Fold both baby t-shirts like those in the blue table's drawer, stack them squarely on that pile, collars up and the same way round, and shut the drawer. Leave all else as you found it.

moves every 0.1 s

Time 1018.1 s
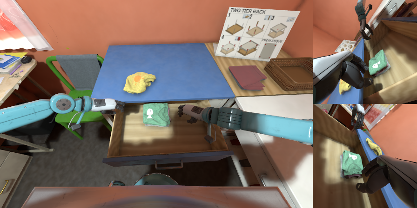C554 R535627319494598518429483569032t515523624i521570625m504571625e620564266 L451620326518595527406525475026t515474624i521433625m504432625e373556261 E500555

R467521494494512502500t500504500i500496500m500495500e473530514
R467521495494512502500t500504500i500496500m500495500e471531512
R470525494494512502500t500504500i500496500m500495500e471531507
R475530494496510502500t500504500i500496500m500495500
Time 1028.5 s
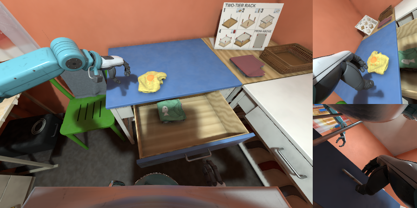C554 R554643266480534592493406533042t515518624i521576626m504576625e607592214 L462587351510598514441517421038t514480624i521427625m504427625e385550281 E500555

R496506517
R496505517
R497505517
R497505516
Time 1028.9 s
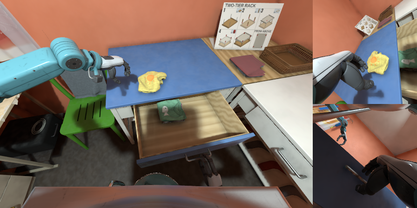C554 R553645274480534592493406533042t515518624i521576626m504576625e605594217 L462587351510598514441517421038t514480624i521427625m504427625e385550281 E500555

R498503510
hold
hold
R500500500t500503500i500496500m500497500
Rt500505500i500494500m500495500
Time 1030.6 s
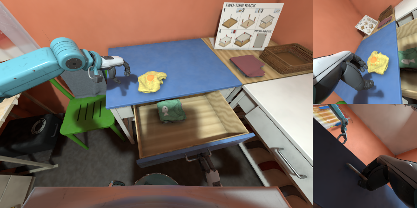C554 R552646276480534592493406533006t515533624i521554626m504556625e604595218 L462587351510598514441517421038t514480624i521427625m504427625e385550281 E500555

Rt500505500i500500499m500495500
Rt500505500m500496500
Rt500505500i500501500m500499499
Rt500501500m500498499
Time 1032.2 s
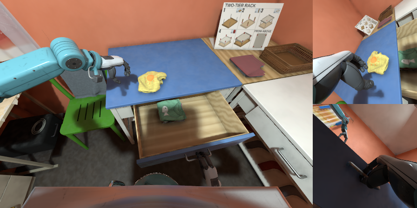C554 R551647280480534592493406533000t514543622i521549623m503545622e603595220 L462587351510598514441517421038t514480624i521427625m504427625e385550281 E500555

R497498513
R497498514
R496498518
R495498524
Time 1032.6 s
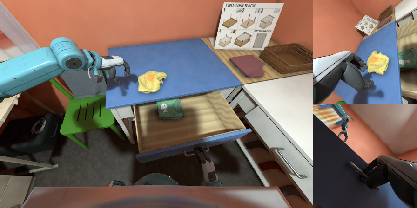C554 R550647286480534592493406533000t514544622i521549624m503545622e603596222 L462587351510598514441517421038t514480624i521427625m504427625e384550281 E500555

R494498529i498483491
R493498531t504521489i499488494m501497498
R493498531t502514494i499493497m501499500
R493498531t501506497i498499499m501502501
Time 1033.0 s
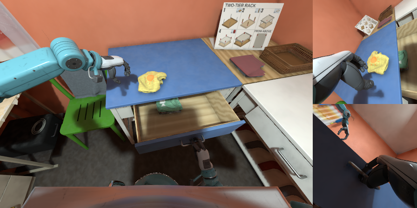C554 R547647298480534592493406533000t514544622i524548623m503546623e600598227 L462587351510598514441517421038t514480624i521427625m504427625e384550281 E500555

R493497531t502516493i496495498m501497499
R494498531t505528485i497485492m501492496
R494499530
R494498530i498485492
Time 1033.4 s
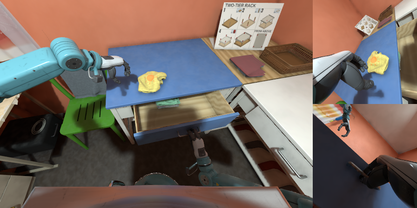C554 R544647311480534592493406533000t513544622i520549623m503545623e597600234 L462587351510598514441517421038t514480624i521427625m504427625e385550281 E500555

R494498530t506527486i499484491m502494496
R494497531i500483491
R494497531
R494497531t506528486i499484491m502493496
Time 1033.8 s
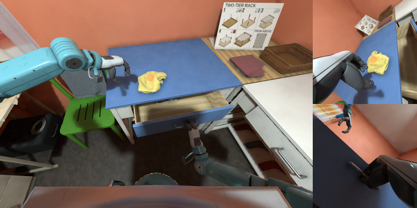C554 R542647323480534592493406533000t513544622i520548623m503546623e593602240 L462587351510598514441517421038t514480624i521427625m504427625e385550281 E500555

R494497530
R494497530t506524488i500486493m501495497
R494497531t504517492i500491496m501497498
R494497531t503510496i501496499m501500500
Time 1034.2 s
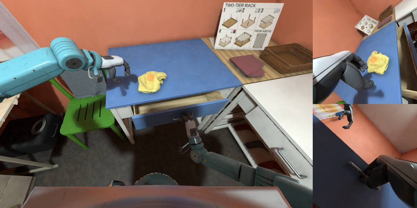C554 R539646335480533592493406533000t513544622i521549624m503546623e588603248 L462587351510598514441517421038t514480624i521427625m504427625e385550281 E500555

R495497526t502502498i502501500m500502501
R496498519t501497500i500505502m500504502
R497499514t501504498i500501500m500501500
R498500512t503518493i499493497m501496498
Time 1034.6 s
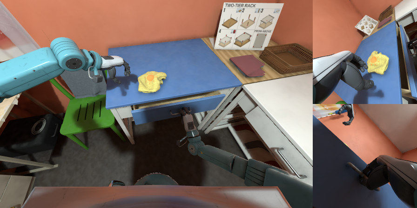C554 R538646342480533592493406533000t513540622i522549624m503548625e583603254 L462587351510598514441517421038t514480624i521427625m504427625e385550281 E500555

R498501512t505530486i498485492m501491495
R497500512t505530485i498485491m502491495
R498499510
Ri499485492
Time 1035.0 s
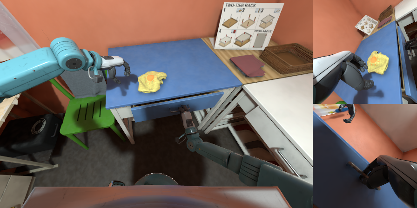C554 R537646347480534592493406533000t512544622i520547623m503547624e580603257 L462588351510598514441517421038t514480624i521427625m504427625e385550281 E500555

Rt507528486
Ri499484492
hold
Ri499485491
R501497499t505515493i500496497m501500498
R501497496t503492500i501514502m500517502
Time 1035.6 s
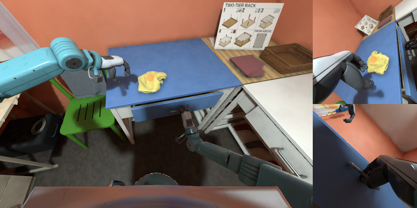C554 R537646347480534592493406533000t513543622i521548623m503547624e580603257 L462587351510598514441517421038t514480624i521427625m504427625e385550281 E500555

R504495485t501475502i502527503m499527502
R506494472t501472502i501522503m500525502
R508495464t500477501i500518501m501516500
R507493466499499499500t500499501i499500500m501498500
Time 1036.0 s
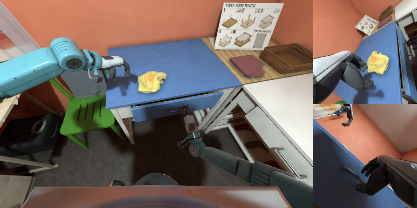C554 R539644340480534592493406533038t514519624i523571626m503573626e588602250 L462587352510598514441518421038t514480624i521427625m504427625e385550281 E500555

R506485476494495498500t500502500i499501500m501499500
R504475486489491497500i499501500m500501500
R502468492487488496500m500503500
R500468493487487496500t501502500i500499499m500499499
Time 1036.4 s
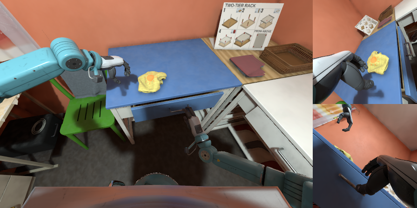C554 R540635330473547584485412544041t514519624i521575626m504575626e605594244 L462588351510598514441518421038t514480624i521427625m504427625e385550281 E500555

R499471496488487495500
R498474500489487494500m500498500e528470507
R497475502490487493500e523471510
R497476502490487493500
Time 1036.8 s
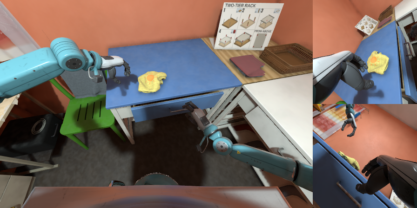C554 R539625329464562569469422554037t515521624i521573625m504573625e617582245 L462588351510598514441517421038t514480624i521427625m504427625e385550281 E500555

R497476502490488493500
R497477503490488493500
R496476503490487493500
R496477502490487493500
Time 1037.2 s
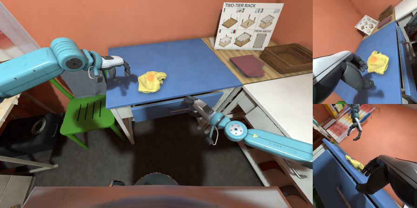C554 R538616330460575552451434558037t515521624i521573625m504572625e623570251 L462588351510598514441517421038t514480624i521427625m504427625e385550281 E500555

R497478502490488493500
R498480502491489494500
R499485502493492496500
R500492501
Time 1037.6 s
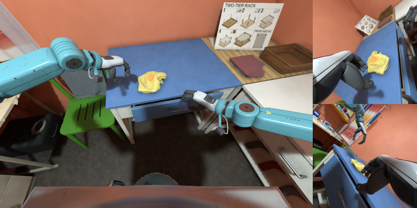C554 R537608329460584537438446556037t515521624i521573625m504572625e626554260 L462588351510598514441517421038t514480624i521427625m504427625e385550281 E500555

hold
hold
hold
B503499500
B510495501
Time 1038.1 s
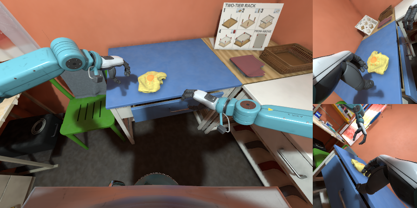C554 R537608330460584536437446556037t515521624i521573625m504572625e626553261 L462587352510598514441518421038t514480624i521427625m504427625e385550282 E500555

B522490502
B533485503
B543480504
B550477504
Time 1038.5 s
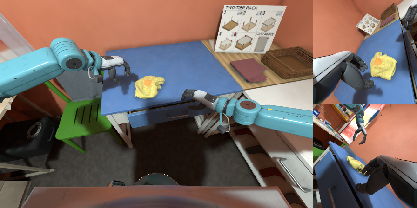C554 R537608330460584536437446557037t515521624i521573625m504572625e627553261 L462588352510598514441518421038t514480624i521427625m504427625e385550282 E500555

B555475504
B557473505
B557473505
R500500500 B555475505
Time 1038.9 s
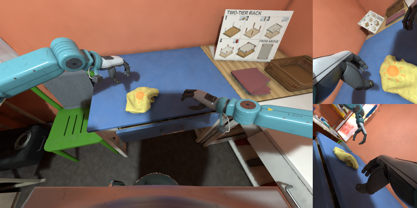C554 R537608329460584536437446557037t515521624i521573625m504572625e626553261 L462588351510598514441517421038t514480624i521427625m504427625e385550281 E500555

B550477504
B543480504
B534484503
B524489502
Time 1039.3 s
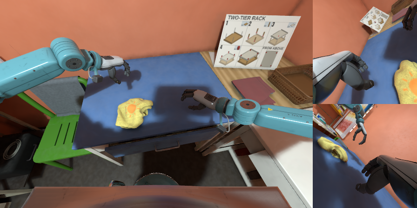C554 R537608329460584535437447557037t515521624i521573625m504572625e626553261 L461588351510599514441517421038t514480624i521427625m504427625e384550281 E500555

B513494501
hold
hold
hold
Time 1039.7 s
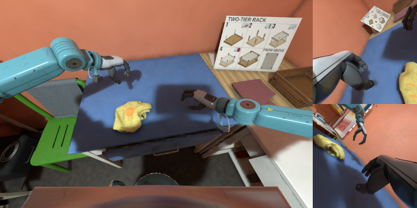C554 R537608330460584535437446556037t515521624i521573625m504572625e626553261 L462588351510598514441517421038t514480624i521427625m504427625e385550281 E500555

hold
hold
hold
hold
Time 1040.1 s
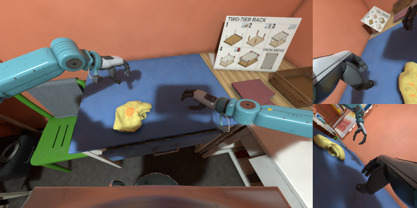C554 R537608330460584536437446556037t515521624i521573625m504572625e626553261 L462588351510598514441517421038t514480624i521427625m504427625e385550281 E500555

R488499493499496498500 L510507491499507501500t501499500i500501500m500501500
R475497485497492495500 L519514483498514503500
R469496482496491494500 L524517479498518503500
R470497482496491494500 L524517479498518503500
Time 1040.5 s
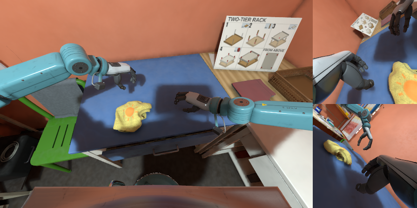C554 R529607325462588530430452552037t515521624i521573625m504572625e624548269 L468592346509599511429514431037t515479624i521427625m504427625e386551283 E500555

R471498481496490494500 L524516478498518503500
R470497481496490494500 L524516478497518503500
R470497482496490494500 L524517478497518503500
R470497482496490494500 L524517478497518503500
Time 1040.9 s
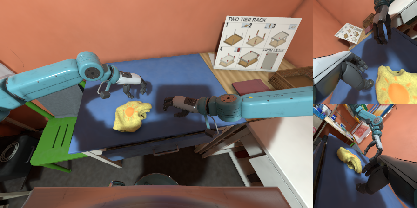C554 R516606317466592520419461544037t515521624i521573625m504572625e616540281 L478599336507600505413508452037t515479624i521427625m504427625e391554286 E500555

R470497482497490493500 L524517478498518503500
R472497482497491494500e467476528 L522516480498517503500
R482498488498495496500 L514510487499511502500
R493499496499498499500
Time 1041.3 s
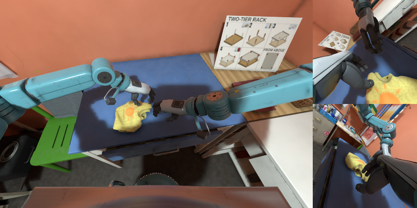C554 R506605310472595512412469536037t515521624i521573625m504572625e604531291 L486605328503600501404504473037t515479624i521427625m504427625e397556290 E500555

hold
hold
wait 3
R500499499
hold
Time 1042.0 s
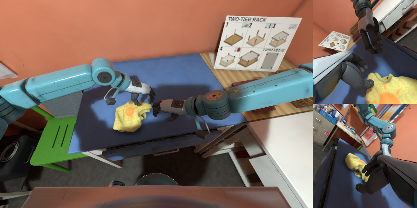C554 R506605310471595512412469536037t515521624i521573625m504572625e604531292 L486605328503600501404504473037t515479624i521427625m504427625e397556290 E500555

hold
hold
R503499499 L505506499498501506500t500503500i500497500m500497500
R507499497 L509511497496501512500
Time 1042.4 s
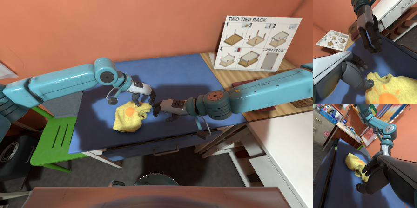C554 R507604309471595512412469536037t515521624i521573625m504572625e605531291 L487606328498600500404498473039t515480624i521426625m504426625e399556291 E500555

R509498496 L512513496495501516500e529492520
R509498495 L512513496496501516500
R509498495 L511513496496502516500
R509498496 L510513496496502515500
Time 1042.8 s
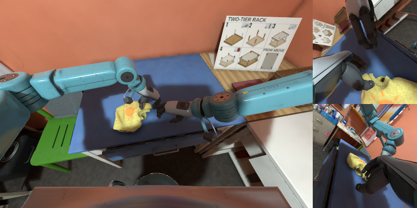C554 R510604307471595512412469536037t515521624i521573625m504572625e608530288 L491612326476597494406475476042t515482624i521425625m504425625e411554299 E500555

L507514497497501511500
L503514499499500507500
L500516500499500505500
R500500500 L499514500499500505500t500496500i500503500m500503500
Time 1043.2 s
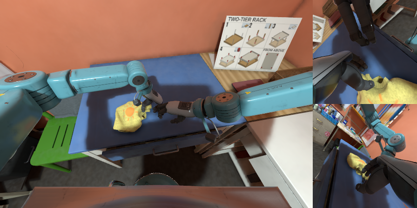C554 R511603307471595512412469536037t515521624i521573625m504572625e609530287 L491618325465593491409464477042t515482624i521425625m504425625e419555301 E500555

L498509499499500504500t500495500i500502500m500502500
L495504499499500503500t501487498i500508499m500504499
L493501499t500498500i500502500m500501500
L493500499500500502500t500492498i500506499m500504499
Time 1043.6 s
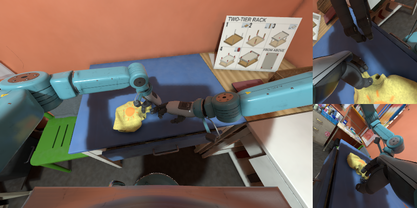C554 R511603307471595512412469536037t515521624i521573625m504572625e609529287 L490619325462592490411461478029t516473624i521430625m504428625e420555301 E500555

L495500499500500502500t499502501i500500501m500502501
L496501500499500503500t500500501i500503500m500504500
L497501500499500503500t500497500i500503500m500502500
L497500500t502481495i500513497m500507498
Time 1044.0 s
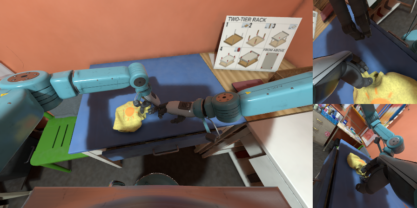C554 R511603307471595512412469536037t515521624i521573625m504572625e609529287 L487620325458590490413457478022t515471624i521434625m504432625e420555301 E500555

L499499500500500502500t503469488i499520493m500511496
L500499500499500503500t503472487i499519492m500511496
L501499500t502481491i499513494m500508497
L501499500499500502500t502483492i500514495m500505499
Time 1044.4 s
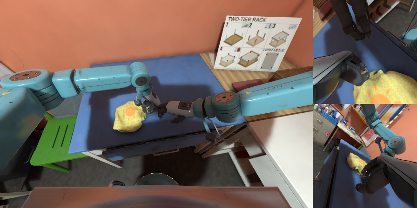C554 R511603307471595512412469536037t515521624i521573625m504572625e609529287 L487619325455589489414454478000t516456620i520442623m504443622e421554302 E500555

hold
Lt502485494i500514496
Lt501489496i499511496m501502500
L500500500t502481491i498517493m501505499
Lt502479489i498519492m500507498
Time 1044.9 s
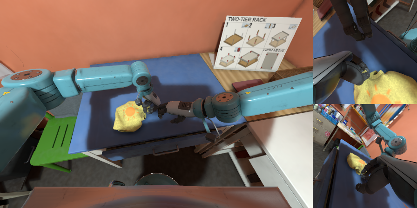C554 R511603307471595512412469536037t515521624i521573625m504572625e609529287 L487619325455588488414453479000t516455621i520442624m505444623e422554302 E500555

Lt502478489
Li500520492
Lt504477488i502520491
Li504521491m501506497
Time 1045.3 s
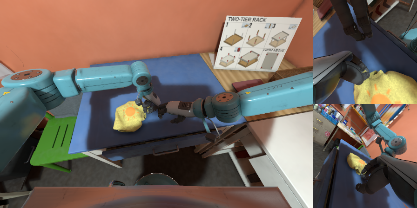C554 R511603307471595512412469536037t515521624i521573625m504572625e609529287 L487619325455588488414453479000t518454621i523444624m504445623e422554302 E500555

L501496502501500498500m501507497
L503488505502500493500
L504482507503500489500t503479489i501520491
L504481508504500487500
